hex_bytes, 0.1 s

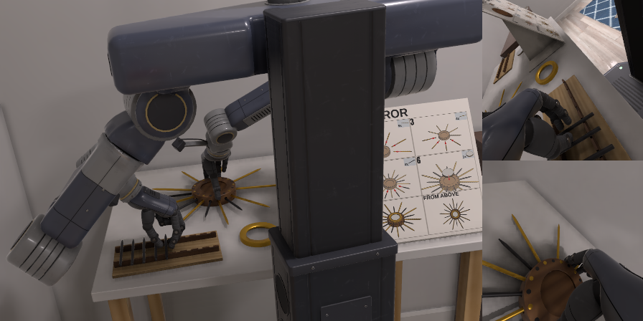R -134 647 1318, -1 100 0, -25 0 97, 96, tips 16 -18 120, 21 111 122, 4 110 124, -13 105 121, -28 101 104. L -230 645 1049, -1 100 0, -99 -1 -16, 10, tips 15 -35 124, 24 -60 126, 6 -60 125, -10 -40 66, -21 -39 60. Base. Camera 1479, -4 40 91, 100 9 0

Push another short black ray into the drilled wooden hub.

80080080080080080000080080080080080080080080080080080080080080080080180480E800800800E52800800800800800800800800800800800800800800800800800800
